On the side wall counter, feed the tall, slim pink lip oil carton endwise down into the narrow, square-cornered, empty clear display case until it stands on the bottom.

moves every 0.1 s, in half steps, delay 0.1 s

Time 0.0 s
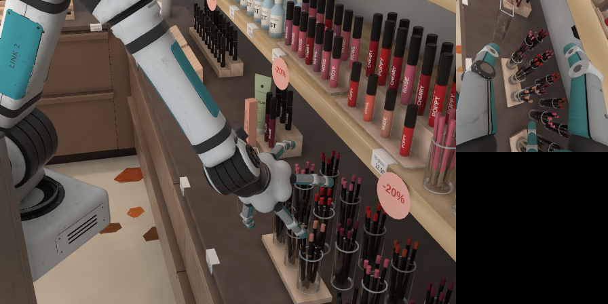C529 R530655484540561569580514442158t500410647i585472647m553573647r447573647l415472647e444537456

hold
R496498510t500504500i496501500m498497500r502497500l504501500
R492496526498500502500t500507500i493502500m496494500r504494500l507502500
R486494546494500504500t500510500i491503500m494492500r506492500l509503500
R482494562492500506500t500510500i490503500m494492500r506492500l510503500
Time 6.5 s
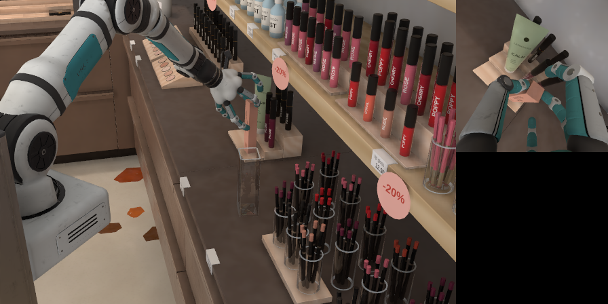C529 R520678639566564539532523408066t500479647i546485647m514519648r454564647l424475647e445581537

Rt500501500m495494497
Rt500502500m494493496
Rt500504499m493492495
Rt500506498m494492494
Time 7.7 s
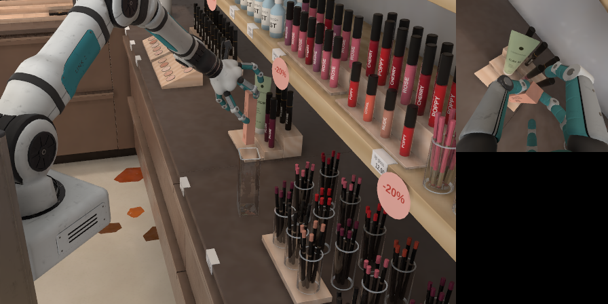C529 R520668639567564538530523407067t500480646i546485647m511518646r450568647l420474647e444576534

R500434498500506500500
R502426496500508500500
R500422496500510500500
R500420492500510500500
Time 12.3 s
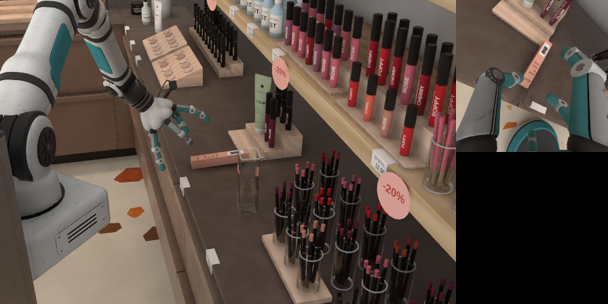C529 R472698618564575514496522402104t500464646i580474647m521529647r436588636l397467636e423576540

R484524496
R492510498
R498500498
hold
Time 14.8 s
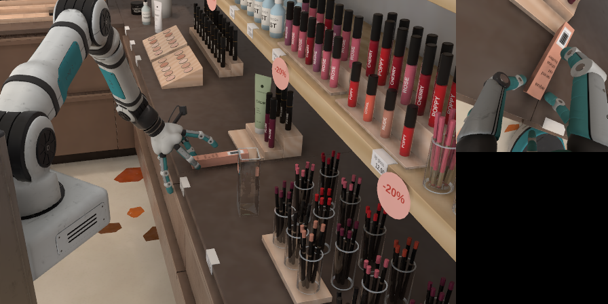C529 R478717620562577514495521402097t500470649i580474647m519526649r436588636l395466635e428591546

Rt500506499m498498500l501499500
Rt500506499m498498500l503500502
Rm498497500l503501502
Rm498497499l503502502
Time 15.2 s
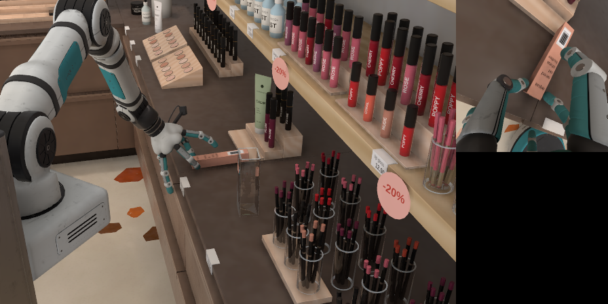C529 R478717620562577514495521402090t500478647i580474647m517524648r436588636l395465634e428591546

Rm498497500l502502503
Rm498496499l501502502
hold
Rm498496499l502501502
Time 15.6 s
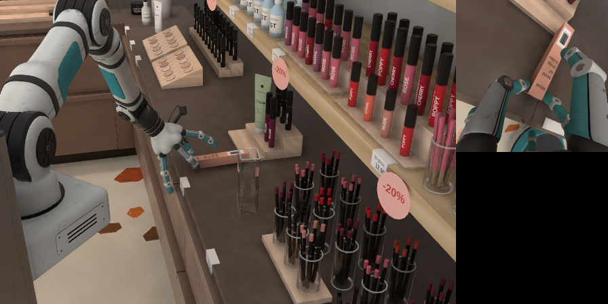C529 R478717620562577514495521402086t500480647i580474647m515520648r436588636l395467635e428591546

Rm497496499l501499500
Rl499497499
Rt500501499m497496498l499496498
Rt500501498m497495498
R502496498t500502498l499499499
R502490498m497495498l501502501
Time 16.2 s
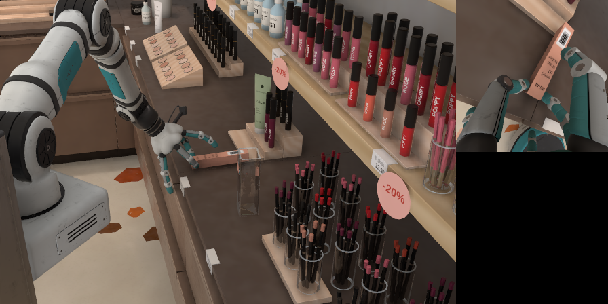C529 R478717620562577514495521402085t500479646i580474647m513518647r436588636l394463634e428591546

R504482498t500503499
R506474500
R508466500
R510458498
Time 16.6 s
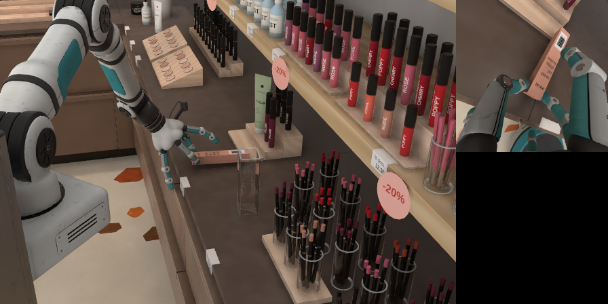C529 R479713621562577514495522402084t500479646i580474647m512517647r436588636l394465635e428589545

R514450500
R522444500
R528436504
R538432504
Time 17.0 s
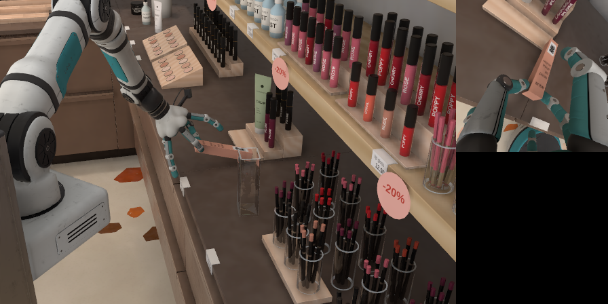C529 R483702621562577514495522402084t500479646i580474647m512517647r436588636l394465635e429583542

R548430506
R556430508
R562430510
R562428508
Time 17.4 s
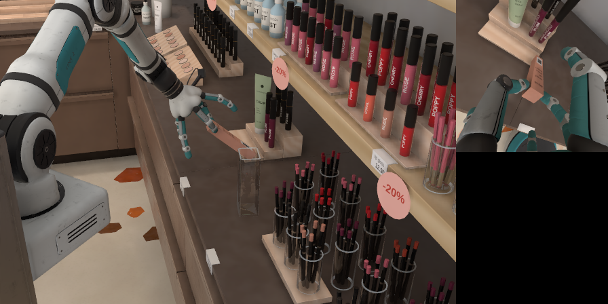C529 R494688623562577514495521402084t500479646i580474647m512517647r436588636l394465635e433576538

R558424504
R544420494500502498500
R530414486500502496500
R518410478502502494500
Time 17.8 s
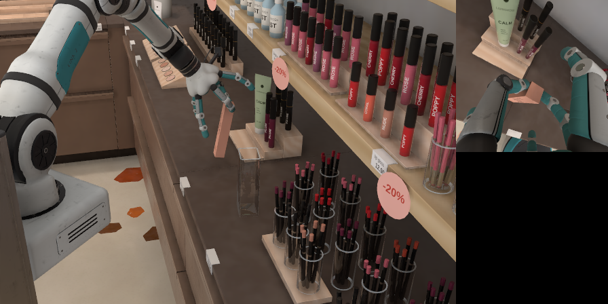C529 R505669623563576513494521403084t500479646i580474647m512517647r436588636l394465635e437569532

R510408470500504494500
R506410466500504494500
R504412464500504494500
R506418454500504494500
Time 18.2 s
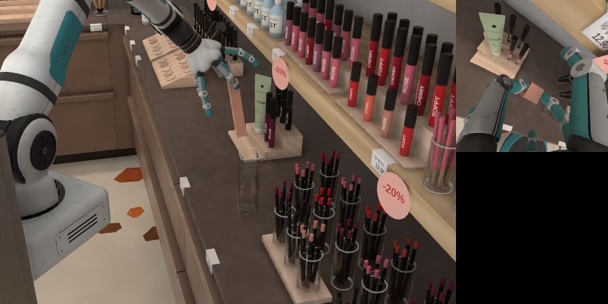C529 R507652618567574512493522403084t500479646i580474647m512517647r436588636l394465635e435560525

R510424446500504494500
R512436432500504494500
R512450422500504494500
R513466412500504494500
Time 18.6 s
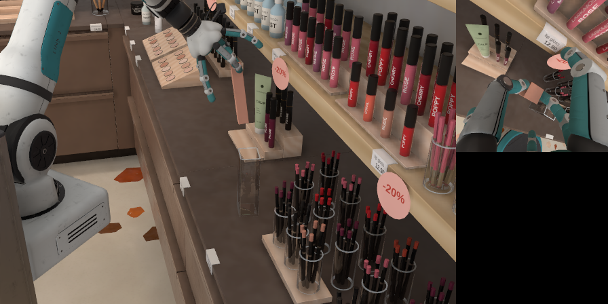C529 R508637605570571511492523403084t500479646i580474647m511517647r436588636l394465635e432550514

R513480408500504494500
R513490412500504494500
R514496416500504494500
R512500424
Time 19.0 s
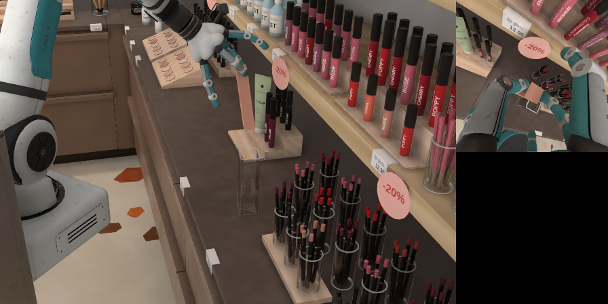C529 R511634587574567509491524403084t500479646i580474647m511517647r436588636l394465635e430541501

R512500432498502496500
R510498440
R508498446500504498500
R508498454
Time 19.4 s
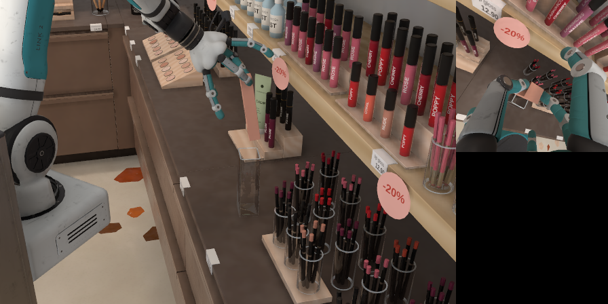C529 R514634573575565508490523403084t500479646i580474647m511517647r436588636l394465635e428537492

R506498460500502498500
R504498468
R504498476500500498500
R502498486
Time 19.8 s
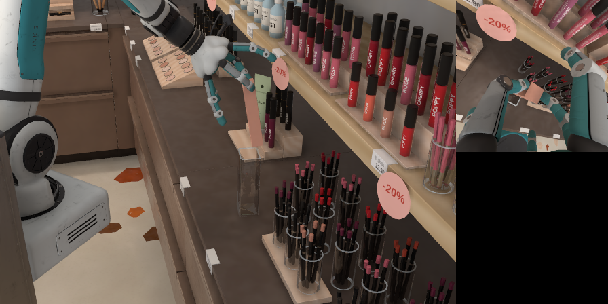C529 R515634565576564507489524403084t500479646i580474647m511517647r436588636l394465635e427536487

hold
hold
hold
hold
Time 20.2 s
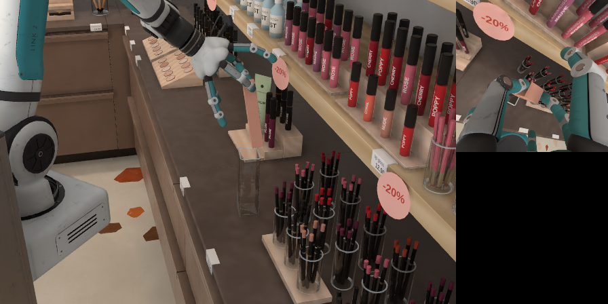C529 R515634565576564507490524403084t500479646i580474647m511517647r436588636l394465635e426535487

hold
hold
hold
R492502494
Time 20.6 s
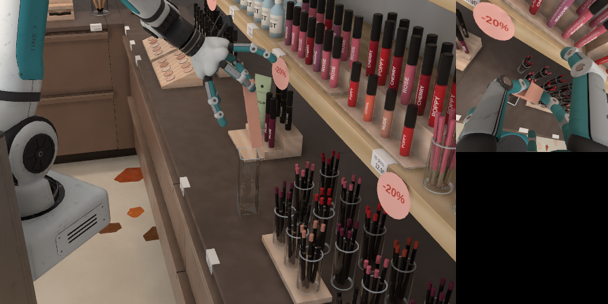C529 R515634565576564507490524403084t500479646i580474647m511517647r436588636l394465635e426535487

R484504492
R482510490
R484518492
R492526494
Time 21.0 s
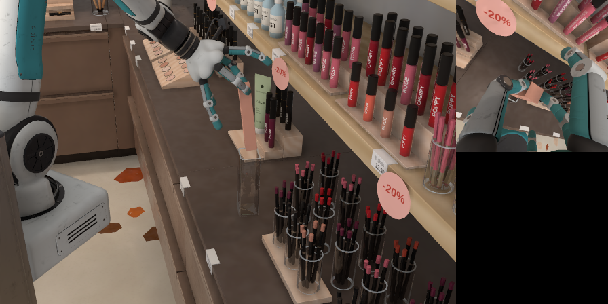C529 R511636563577564507490524403084t500479646i580474647m511517647r436588636l394465635e425535486

R500530496
R504532498500500502500
R508534500498500506500
R514538500498500508500
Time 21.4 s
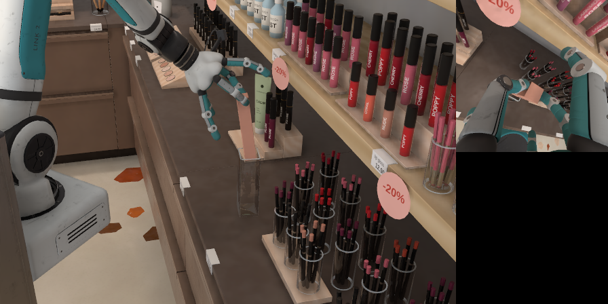C529 R511643564576565507489523403084t500479646i580474647m511517647r436588636l394465635e427536489

R516544502498500512500
R518552502496500516500
R520560502496500516500
R514566500
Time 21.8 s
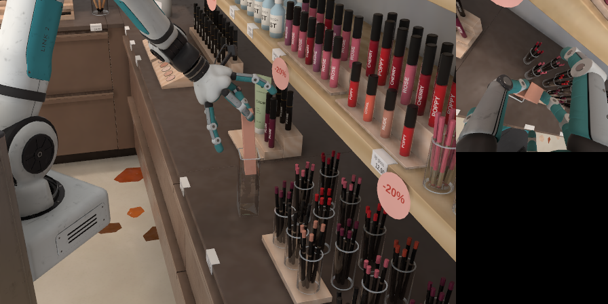C529 R515654564569572505487519403084t500479646i580474647m511517647r436588636l394465635e432539495

R504568500
R500564496
R500556498
R500546498
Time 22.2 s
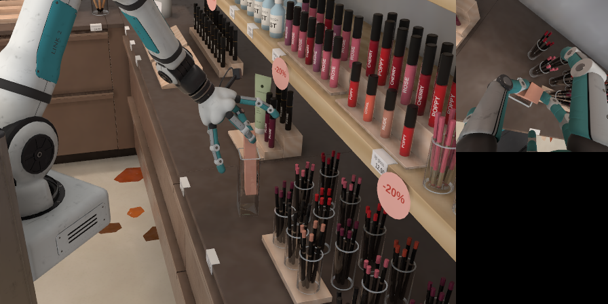C529 R516668565567574505486519403084t500479646i580474647m511517647r436588636l394465635e438545504

R500536498
R500526496
R500518496
hold
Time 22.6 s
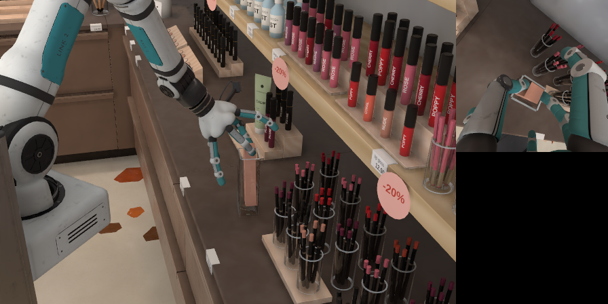C529 R516676565567574505487519403084t500479646i580474647m511517647r436588636l394465635e441549508

R500500498
hold
hold
Rt500497499m501502500l501501501
hold
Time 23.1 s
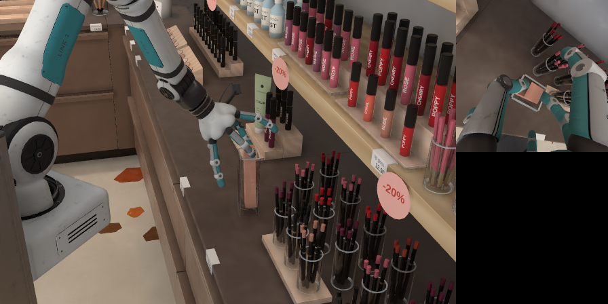C529 R516677565567574505487519403084t500479646i580474647m511517647r436588636l394465635e442549509

Rt500497499
Rt500497499m502502500
Rt500497499l501500500
Rt500496500
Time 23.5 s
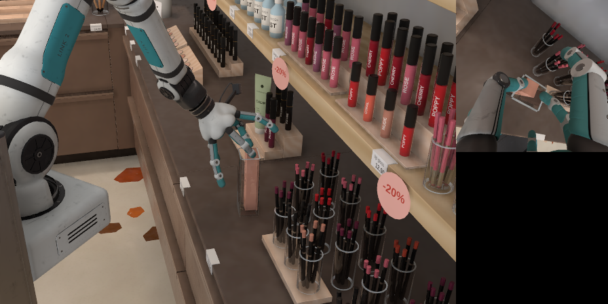C529 R516677565567574505487519403089t500475645i580474647m513520647r436588636l395466635e442549509

Rt500494501m502502500l501500500
Rt500494501
Rt500494501m502502500
Rt500494501m502502500
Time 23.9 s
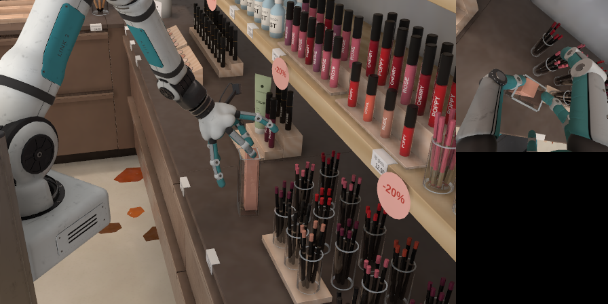C529 R516677565567574505487519403095t500468646i580474647m515522647r436588636l397467636e442549509

Rt500494501
Rt500494501m502502500
R498498498
R492488496t500497500m502502500
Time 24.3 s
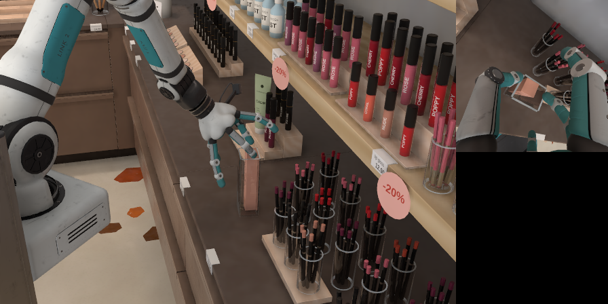C529 R516677565567574505487519403101t500461647i580474647m517524647r436588636l397467636e442549509

R484476496
R470466494m502502500
R458462494
R444460494m501502500
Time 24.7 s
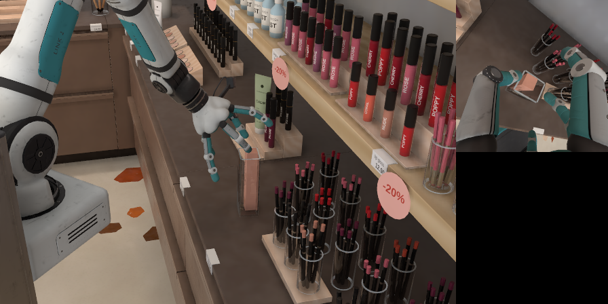C529 R511672564568574505487519403104t500459647i580474647m519526647r436588636l397467636e438546506

R436462494m501502500
R440468494
R450474494m502502499
R464480494
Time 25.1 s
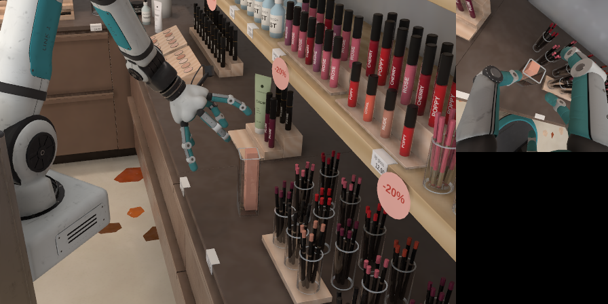C529 R498664564568573505487519403106t500459647i580474647m520527647r436588636l397466636e430541500

R476486496m502502499
R488492496m502503500
Rm502503500
Rm502503500
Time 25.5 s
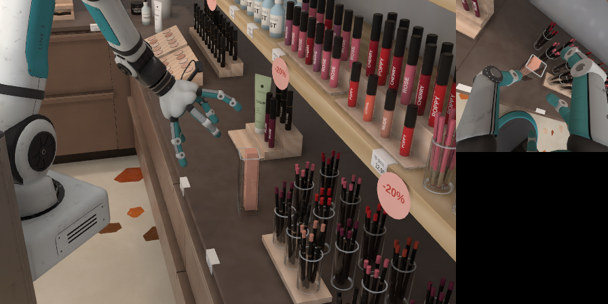C529 R494662563568574505487519403108t500459647i580474647m522530646r436588636l397466636e427539497

Rm502503500
hold
hold
hold
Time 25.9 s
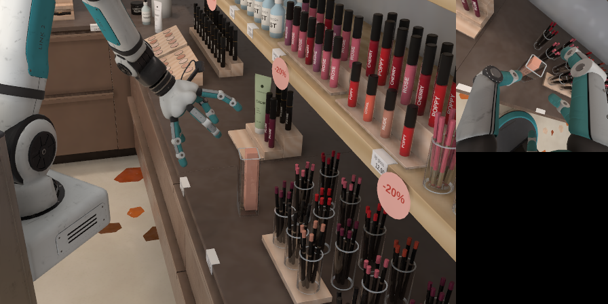C529 R494662563567574505487519403110t500459647i580474647m524533646r436588636l397466636e427539497

hold
hold
hold
hold
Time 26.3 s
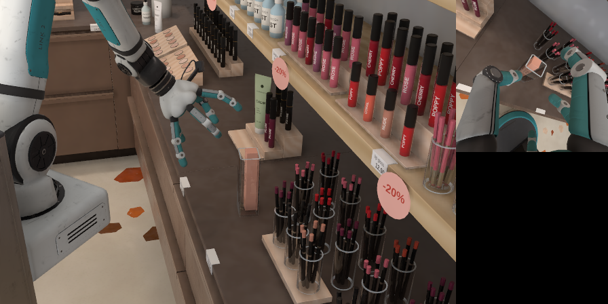C529 R494662563567574505487519403111t500459647i580474647m524533647r436588636l397466636e427539497

done
